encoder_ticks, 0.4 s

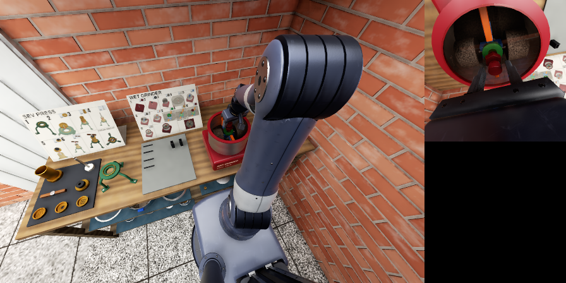R joints 19 18 106 13 40 144, 455 -104 262, 31 5 -95, -13 99 1, 46. Torso joints 578. Base. Camera 10 131 793, 55 -18 -81, -31 -95 0
2268,2253,3257,2199,2504,3690,46,578,0,0,2048

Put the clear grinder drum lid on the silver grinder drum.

2272,2163,3232,2175,2617,3721,46,578,0,0,2048
